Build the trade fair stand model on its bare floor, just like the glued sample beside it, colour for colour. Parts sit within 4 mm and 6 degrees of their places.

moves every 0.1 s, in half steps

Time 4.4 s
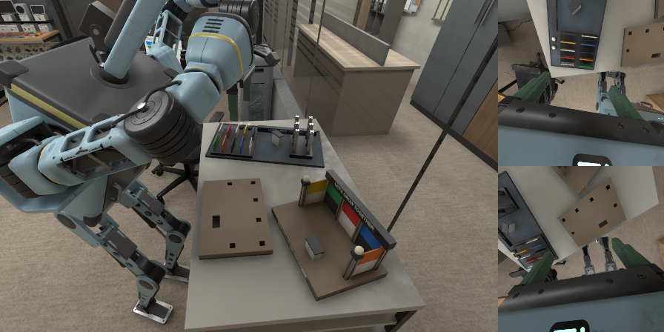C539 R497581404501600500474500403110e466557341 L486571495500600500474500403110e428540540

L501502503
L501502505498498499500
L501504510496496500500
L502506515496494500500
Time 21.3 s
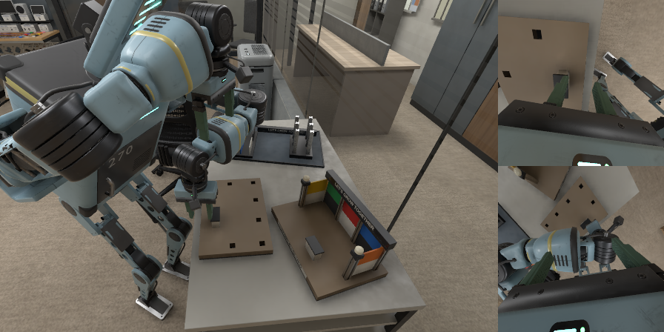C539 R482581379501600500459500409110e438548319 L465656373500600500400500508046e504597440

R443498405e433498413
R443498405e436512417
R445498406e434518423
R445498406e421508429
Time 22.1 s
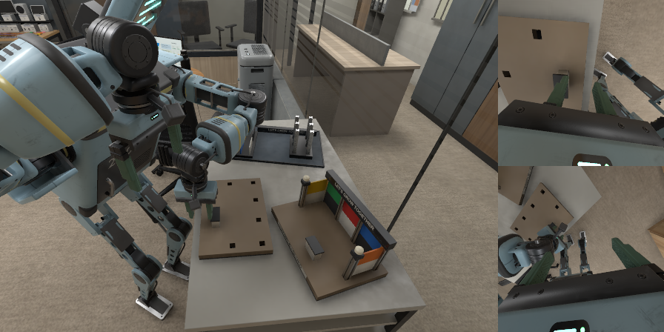C539 R458580338501600500459501409110e405552288 L465656373500600500400500508046e504597440

R443500405e418534458
R444498408e421536464
R445496409e426534472
R448498412e424524480
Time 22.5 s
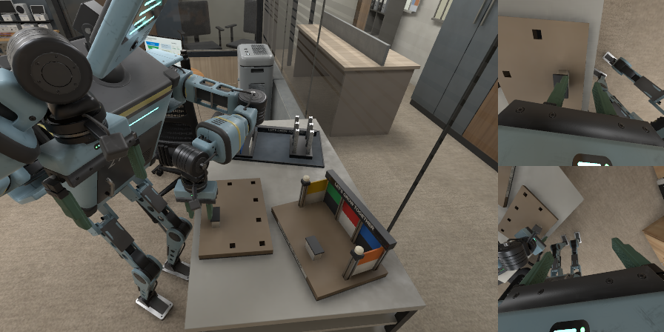C539 R445580318501600501459501409110e387560280 L465656373500600500400500508046e504597440

R455500424e426508491
R463500441e437500497
R474498458e456500499
R484498472e471498501
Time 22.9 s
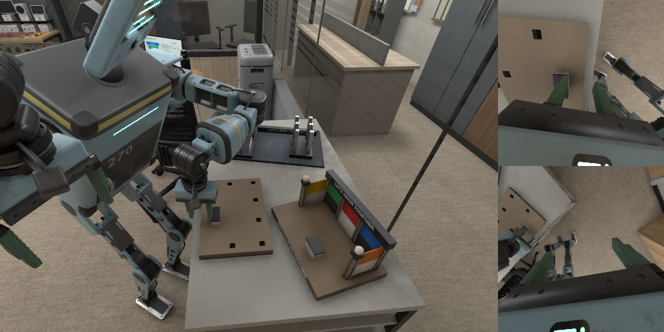C539 R437580304501600500459501409110e374561279 L465656373500600500400500508046e504597440

R492500486
R498500496
hold
hold
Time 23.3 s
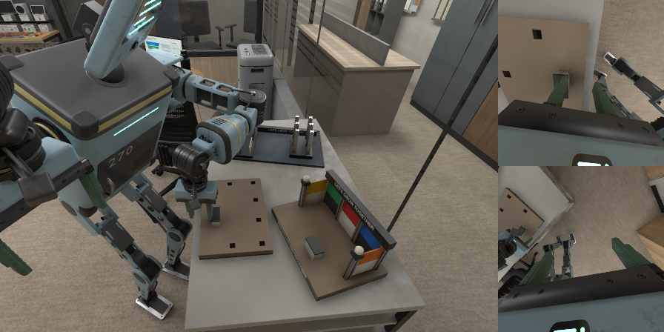C539 R436580302501600500459500409110e372561279 L465656373500600500400500508046e504597440

L506490509
L516478519500500500488
L531472537
L546472556500502500500
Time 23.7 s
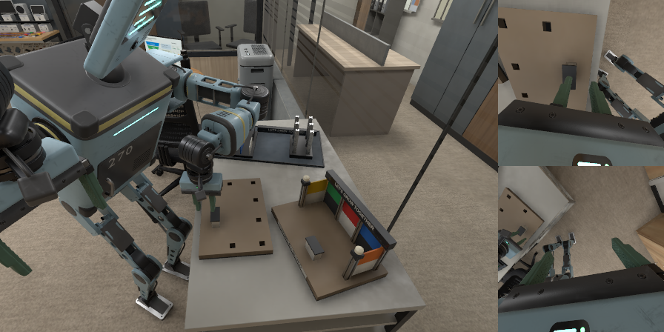C539 R436580302501600500459500409110e372561279 L470651379500600500400500508034e506595446

L556472569
L564472576
L566476580502502501500e516478601
L568478581
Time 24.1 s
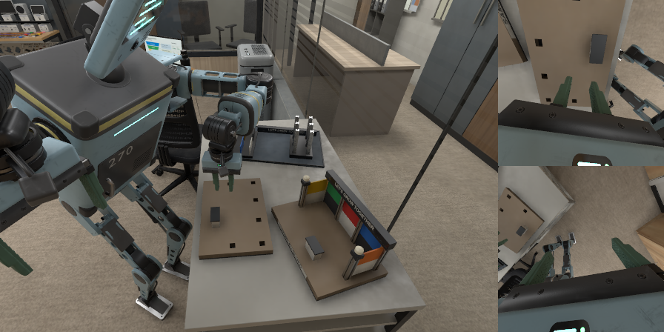C539 R436580302501600500459500409110e372561279 L482646393500600500400500509034e511591466

L568478581
L566480580
L568482581500502500500
L568482581
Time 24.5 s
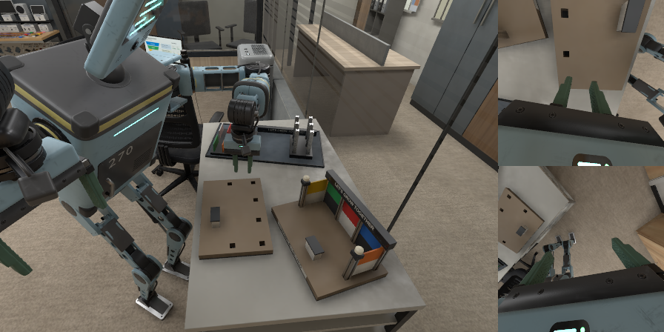C539 R436580302501600500459500409110e372561279 L499641413500600500401500510034e510589487

L568484581501502498500e478486587
L568486581e474486582
L570486582e472490574
L568488581502502501500
